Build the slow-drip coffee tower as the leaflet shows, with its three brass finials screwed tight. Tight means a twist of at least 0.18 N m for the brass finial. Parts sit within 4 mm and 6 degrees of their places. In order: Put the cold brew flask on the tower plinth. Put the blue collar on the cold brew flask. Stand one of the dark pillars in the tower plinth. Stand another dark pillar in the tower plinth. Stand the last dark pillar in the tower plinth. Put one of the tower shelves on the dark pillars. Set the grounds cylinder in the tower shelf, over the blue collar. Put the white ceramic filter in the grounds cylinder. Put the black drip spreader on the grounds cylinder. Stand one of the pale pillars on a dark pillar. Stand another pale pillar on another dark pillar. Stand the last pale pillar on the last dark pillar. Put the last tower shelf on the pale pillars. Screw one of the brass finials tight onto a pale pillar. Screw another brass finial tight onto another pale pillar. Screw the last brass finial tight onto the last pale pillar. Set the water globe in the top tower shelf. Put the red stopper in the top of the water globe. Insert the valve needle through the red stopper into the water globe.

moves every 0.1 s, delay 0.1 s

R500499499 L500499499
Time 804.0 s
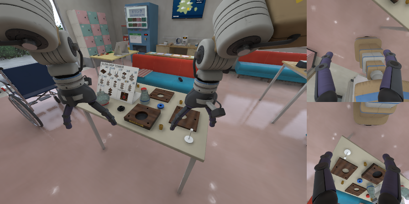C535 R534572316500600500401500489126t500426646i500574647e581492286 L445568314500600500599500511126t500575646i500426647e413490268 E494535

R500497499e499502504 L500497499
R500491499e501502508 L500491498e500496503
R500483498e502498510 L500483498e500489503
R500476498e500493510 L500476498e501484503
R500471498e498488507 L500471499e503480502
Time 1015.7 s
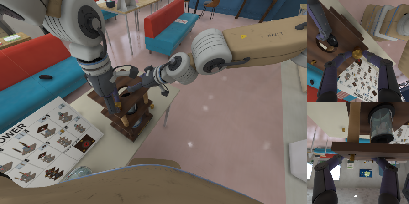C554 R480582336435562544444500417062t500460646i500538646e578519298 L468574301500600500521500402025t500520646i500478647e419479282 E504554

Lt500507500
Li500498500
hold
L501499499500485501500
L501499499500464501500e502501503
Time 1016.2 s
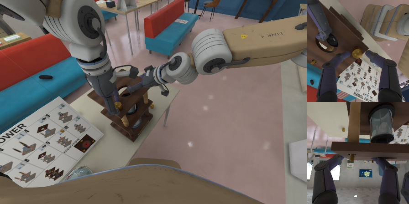C554 R480582336435562544445500417062t500460646i500538646e578519298 L468574301500600500521500402038t500528646i500473647e419479282 E504554

L500499499500451500500
L500499499500447500500
L500499498500446500500
L500499499500447500500e499503504
L500499499500446500500
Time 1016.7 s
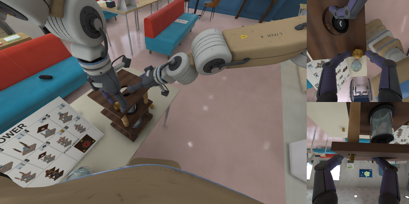C554 R480582336435562544445500417062t500460646i500538646e578519298 L468574301500600500585500447038t500528646i500473647e419480284 E504554

L500499499500446500500
L500499498500445500500
L501499498500446500500e500503503
L500499498500445501500
L500498499500447501500
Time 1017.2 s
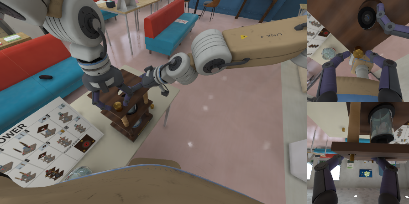C554 R480582336435562544445500417062t500460646i500538646e578519298 L468574301501600500592500540038t500528646i500473647e417482285 E504554

L501498499500446500500
L501499499500447500500
L500499498500447500500e500503503
L500499498500446500500
L500499499500447500500
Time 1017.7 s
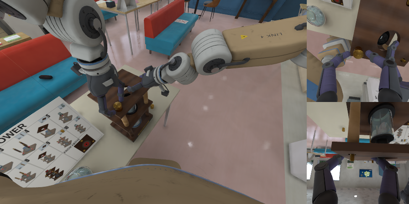C554 R480582336435562544445500417062t500460646i500538646e578519298 L468574301500600500520500598038t500528646i500473647e417484287 E504554

L500499499500446500500
L501499499500446500500e501503503
L501499498500446500500
L500499498500446500500
L500499499500446500500
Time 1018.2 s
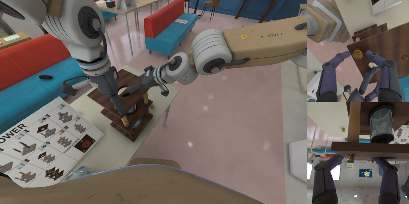C554 R480582336435562544445500417062t500460646i500538646e578519298 L468574301500600500432500573038t500528646i500473647e416486289 E504554

L500499499499445500500e501504504
L501499499499446500500
L501498499500447500500
L500498499500447500500
L500499498500446500500e500503503
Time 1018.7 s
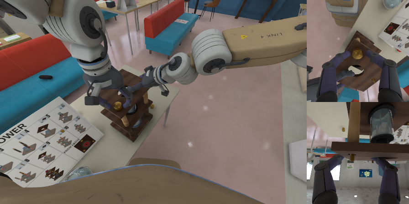C554 R480582336435562544445500417062t500460646i500538646e578519298 L468574301500600500401500486038t500528646i500473647e416488291 E504554

L500499498500447500500
L500499499500462500500
L500499499500482500500
hold
hold
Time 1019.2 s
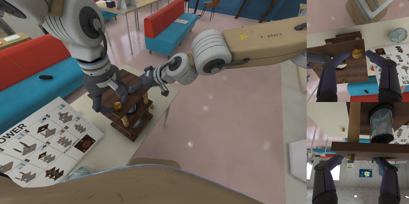C554 R480582336435562544445500417062t500460646i500538646e578519298 L468574301500600500436500423038t500528646i500473647e415489292 E504554

Lt500498500i500502500
Lt500496500i500505500
Lt500496500
Lt500496500i500505500
Lt500496500i500505500
Lt500496500i500501500
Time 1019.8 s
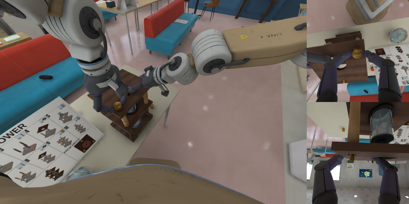C554 R480582336435562544445500417062t500460646i500538646e578519298 L468574301500600500436500423029t500523646i500478647e415489292 E504554

Lt500496500
Lt500496500
Lt500499500i500504499
Lt500492497i500517494
Lt500484493i500529488
Lt500479490i500533484
hold
L501501498t500479490i500532484
L501503498
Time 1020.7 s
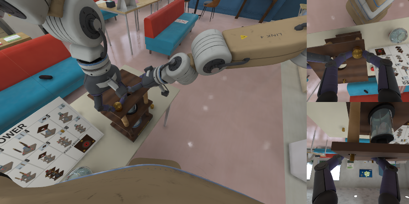C554 R480582336435562544445500417062t500460646i500538646e578519298 L468574301500600500436500424021t500518645i500480646e416489292 E504554

L500504498500515500500
L500503499500536500500
L500503499500550501500e503498498
L500503499500554501500
L500503499500555501500
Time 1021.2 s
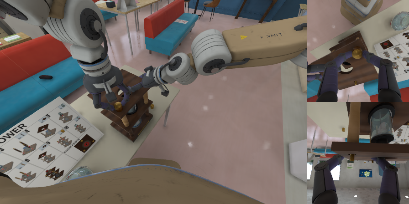C554 R480582336435562544445500417062t500460646i500538646e578519298 L468574301500600500411500455021t500518645i500480646e416489292 E504554

L500503499500554500500
L500503499500555500500e502497499
L500503498500554500500
L500503498500556501500
L500503498500555501500
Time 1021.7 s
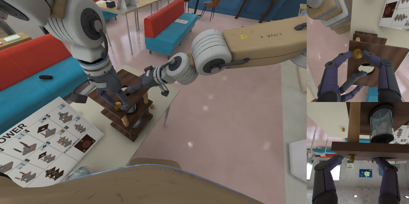C554 R480582336435562544445500417062t500460646i500538646e578519299 L468575301501600500412500548021t500518645i500480646e416487290 E504554

L500503498500555500500e503498498
L500503498500554500500
L499503498500555500500
L500503498500555500500
L500503498500554500500e504497498
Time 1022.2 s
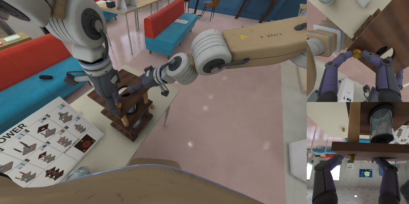C554 R480582336435562544445500417062t500460646i500538646e578519299 L468574301501600500490500600021t500518645i500481646e417485289 E504554

L500503498501554501500
L499503498501555500500
L499503498500554500500
L499503498500556500500e503498498
L499503498500555500500
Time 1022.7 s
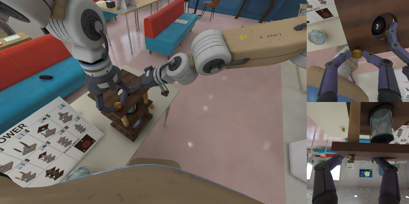C554 R480582336435562544444500417062t500460646i500538646e578519299 L469575301501600500576500566021t500518645i500481646e417484287 E504554

L499503498500555500500
L499503498500555500500
Rt500525494i500463490 L499503499500555500500e504498498
L499503499500555500500
L499503498500539500500
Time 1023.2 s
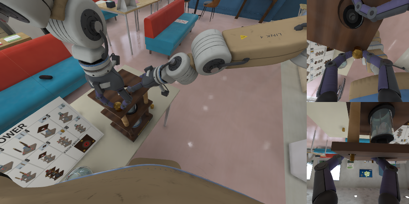C554 R480582336435562544445500417062t500460646i500538646e578519299 L468575301500600499597499474021t500518645i500481646e418481285 E504554

L500503498500519500500
L500503499
hold
hold
L500503498500507500500
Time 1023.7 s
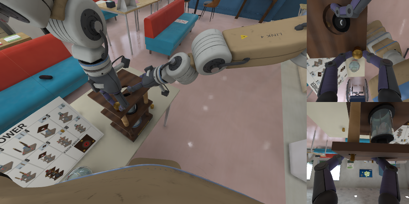C554 R480582336435562544445500417062t500460646i500539647e578519299 L468575301500600499583500444021t500518645i500481646e419481284 E504554

L500503498500515500500
L500503499500515500500
hold
hold
L500503498500510500500
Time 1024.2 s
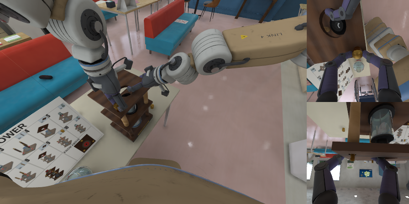C554 R480582336435562544445500417062t500460646i500539647e578519299 L468575301500600500574500432021t500518645i500481646e419481284 E504554

L500503498500517500500
L500503498500516500500
L500502499500510500500
L500500499500500500500
L500497498500493500500
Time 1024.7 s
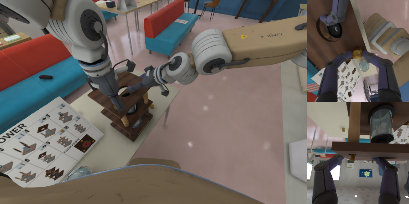C554 R480582336435562544445500417062t500460646i500539647e578519299 L468575301500600500561500421021t500518645i500481646e419480284 E504554

L500497498500493500500
hold
hold
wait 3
L501497499
Le503497497
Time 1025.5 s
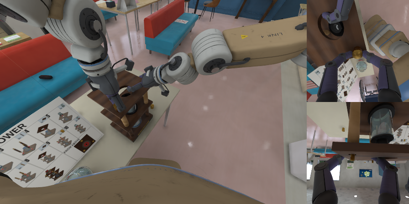C554 R480582336435562544445500417062t500460646i500539647e578519298 L468574300500600499567499426021t500518645i500481646e419480284 E504554

hold
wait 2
R500498499t500520496i500469493 Lt500483493i500526489
Rt500508499i500488499 L501497498t500493498i500510497
Rt500499500i500501500 Lt500501500i500499500
Rt500497500i500503500 L500496498t500503500i500497500
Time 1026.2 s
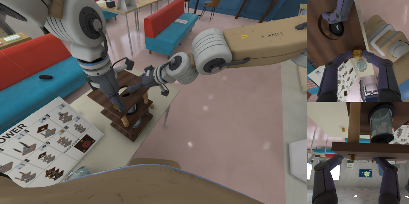C554 R480582336434562543445500417064t500459646i500540647e578519298 L468574300500600500567499426022t500518645i500479646e419479282 E504554

Rt500496500i500504500 L500491499t500505500i500496500
R501497498t500487500i500513500 L500485499t500508500i500494500
R506493495 L500482499i500495500
R511489492t500493500i500508500 L501481499
R513487490 L501478499t500502501
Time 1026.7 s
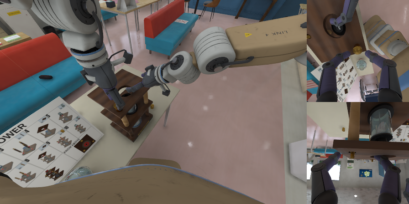C554 R482580335435562544445500417089t500446646i500552647e579518298 L468568301501600500567499425038t500527645i500473647e418478280 E504554

R514486490 L501477498
R518486490499498498500 L500478498
R524487491497495496500 L500482499
R536493493495492493500e528488487 L500488499
R550499497494490490500e535489483 L501495499
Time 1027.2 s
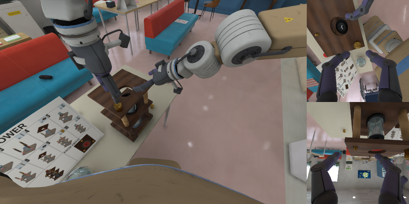C554 R491574331435565539448500414090t500446646i500553647e588513295 L468558301501600500567499425040t500529646i500472646e417474275 E504554

R558507500494488489500e536495483
R564514503494488488500e533500484
R564521504495488487500e527502486
R564524504495488487500e520503489
R562526504496488488500e514503492
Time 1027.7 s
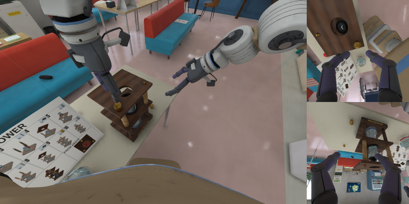C554 R522581331444580521466501406090t500446646i500553647e605510286 L468558301500600499567499425040t500529646i500472646e417474274 E504554

R561528504496489488500
R560530503497490488500
R558531503498490488500
R558533503499490488500
R556533503499490488500e500516506
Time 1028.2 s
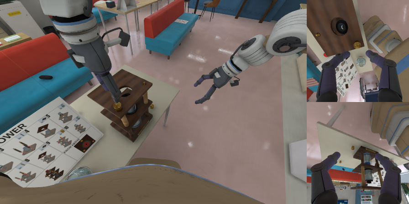C554 R554597333458591506485500401090t500446646i500553647e611513283 L468558301500600499567499425040t500529646i500472646e417474274 E504554

R556534503499490488500e501522507
R555535502499491488500e499524508
R554536502500491488500e498524508
R553537502501491488500e496525508
R553538501501490488500e497528508
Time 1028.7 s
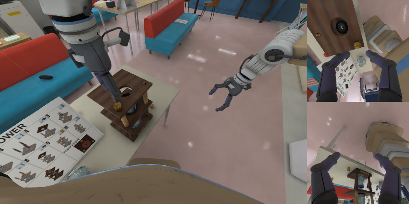C554 R583616334476597499503500400090t500446646i500553647e612523285 L468558301500600500567500425040t500529646i500472646e417474274 E504554

R552538501502490488500e496529506
R546535501502490488500e494528507
R538530501502491488500e493526505
R527522500502493490500e494520504
R515512500502494492500
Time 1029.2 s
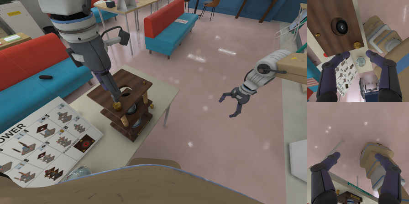C554 R608634335495600498520499402090t500446646i500553647e611536287 L468557300500600499567499425040t500529646i500472646e417473274 E504554

R505503500
hold
hold
hold
R499498499501500500500
hold
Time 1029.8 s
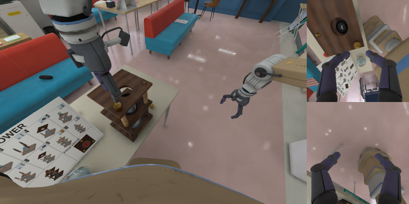C554 R610637335500600499524499403090t500446646i500553647e610539288 L468557301500600499567500425040t500529646i500472646e417474274 E504554

L497500499
hold
hold
hold
hold
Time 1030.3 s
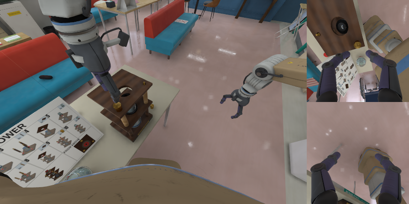C554 R610637335499600500524500403090t500446646i500553647e611539287 L468558301500600499567499425040t500529646i500472646e417474274 E504554

B500499503
B501497509
B502494516
B502491523
R499499499 B503488530
B504486537
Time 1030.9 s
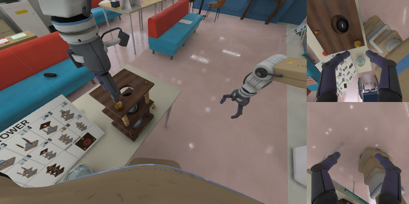C554 R611637335500600500524500403090t500446646i500553647e611539287 L468558301500600499567499425040t500529646i500472646e417474274 E504554

B505484544
B506482549
R499498499 B507479555
B508477560
B508475566
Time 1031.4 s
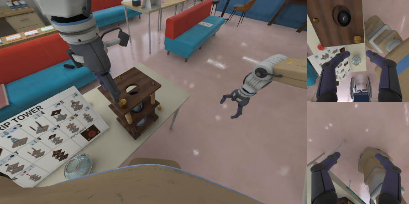C554 R610637336500600500524500403090t500446646i500553647e611539288 L468558301500600499567499425040t500529646i500472646e417474274 E504554

L499499499 B509474570
B510472575
B510471578
B510470582
B511469584
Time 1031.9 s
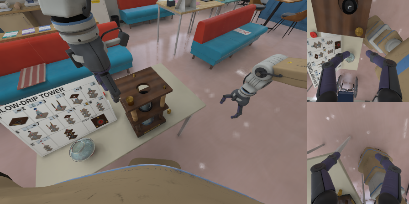C554 R610637336499600500524500403090t500446646i500553647e611539288 L468558301500600499567499425040t500529646i500472646e417474274 E504554

B512468586
B512466589
B512466590
B512467588
B512468587
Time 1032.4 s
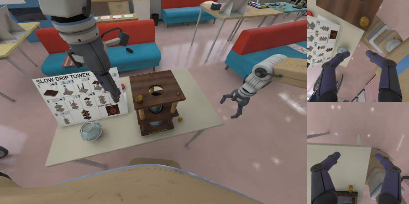C554 R610637336499600500524500403090t500446646i500553647e610539288 L468558301500600499567499425040t500529646i500472646e416474274 E504554

B512467589
B511469585
B511469584
B510470580
B510471579
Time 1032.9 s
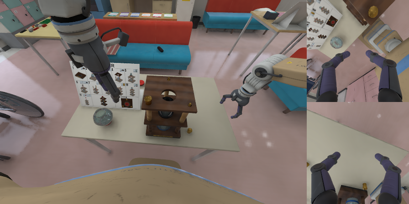C554 R610637336499600500524500403090t500446646i500553647e610539288 L468558301500600499567499425040t500529646i500472646e416474274 E504554

B510472576
B509474569
B508476564
B507477560
B507479554
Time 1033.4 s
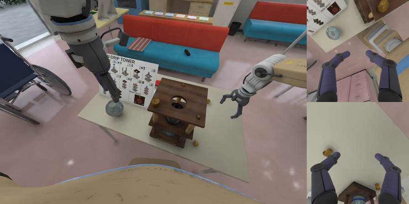C554 R610637336499600500524500403090t500446646i500553647e610539288 L468558301500600499567499425040t500529646i500472646e416474274 E504554

B506482548
B505484543
B504487536
B503489529
B502492521
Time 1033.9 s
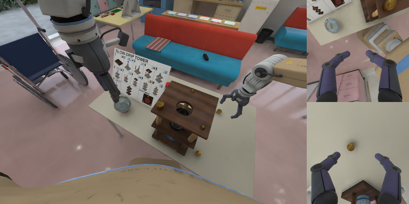C554 R610637336499600500524500403090t500446646i500553647e610539288 L468558301500600499567499425040t500529646i500472646e416474274 E504554

B502494514
B501497507
hold
hold
hold
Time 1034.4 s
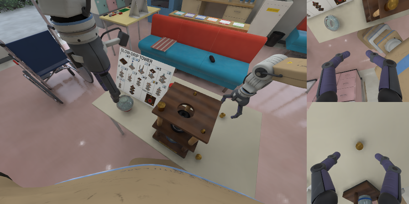C554 R610637335499600500524500403090t500446646i500553647e610539287 L468558301500600499567499425040t500529646i500472646e416474274 E504554

hold
R503505497t500504500i500499499
R505512496t500514500i500489499
R504514497500500499500t500513500i500489500
R501510498i500487500
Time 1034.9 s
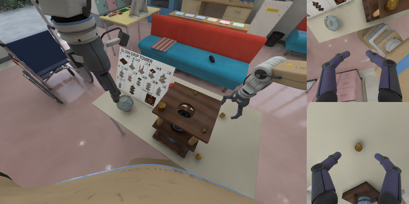C554 R612639335499600500524500403082t500451646i500550646e611540287 L468558301500600499567500425040t500529646i500472646e417474274 E504554

R499504498t500503500i500489500
Rt500502500i500495500
Rt500504500i500496500
Rt500504500
Ri500495500
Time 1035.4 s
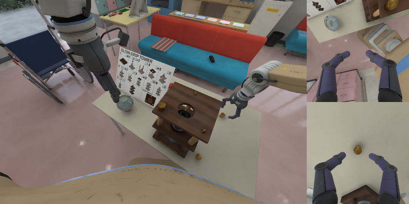C554 R612643335500600500524500403058t500461646i500536646e610543288 L468558301500600499567499425040t500529646i500472646e416474274 E504554

Rt500508499i500486498
R499498499t500503500i500496500
R498498500t500499500i500504500
hold
Rt500498500
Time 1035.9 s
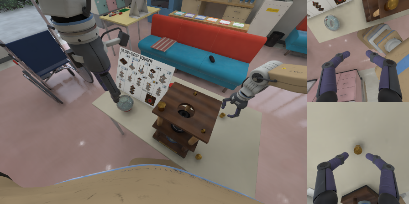C554 R612643335500600500524500403046t500467646i500529646e610543288 L468558301500600499567500425040t500529646i500472646e416474274 E504554

hold
hold
R499508498t500505500i500496500
R499517497
R499520497i500496500
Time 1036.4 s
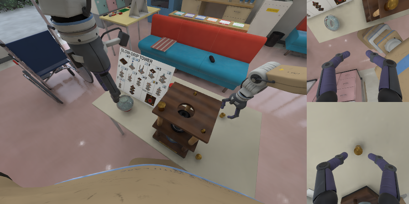C554 R612645335500600500524500403049t500467646i500533646e609544288 L468558301500600499567500425040t500529646i500472646e417474274 E504554

R499515499t500505500i500496500
R499508499i500496500
Rt500504500i500496500
Rt500504500i500496500
Rt500504500i500496500
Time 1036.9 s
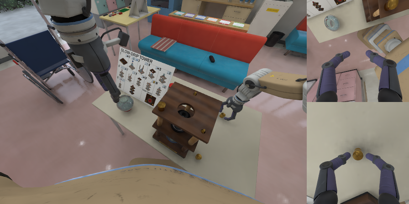C554 R612651335500600500524500403037t500474646i500527646e607549289 L468558301500600499567500425040t500529646i500472646e416474274 E504554

Rt500504500i500496500
Rt500504500i500496500
Rt500504500i500496500
Rt500504500i500496500
Rt500499500i500496500
Rt500503499i500496499
Rt500512495i500484494
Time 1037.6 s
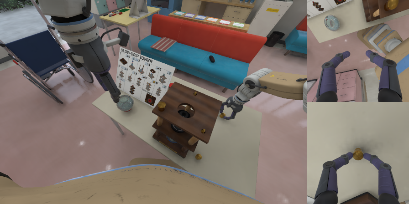C554 R612651335500600500524500403025t500479646i500521647e607549289 L468558301500600499567499425040t500529646i500472646e417474274 E504554

Rt500521492i500473488
Rt500522490i500469485
Ri500469485
Rt500521491
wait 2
R499490498
